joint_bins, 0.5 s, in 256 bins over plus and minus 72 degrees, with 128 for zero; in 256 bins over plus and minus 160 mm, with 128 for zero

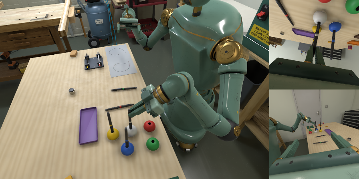R joints 28 30 32 136 -99 100 -61, 417 -226 226, 36 93 -7, 93 -35 13, 110. L joints 51 42 -11 126 77 -104 55, 607 269 143, 79 -21 -58, 25 97 -1, 9. Torso joints 168. Camera 722 622 635, -25 -66 -70, -92 39 -4

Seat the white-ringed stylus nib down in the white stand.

128 128 128 128 128 128 128 255 127 128 128 128 127 129 128 0 128
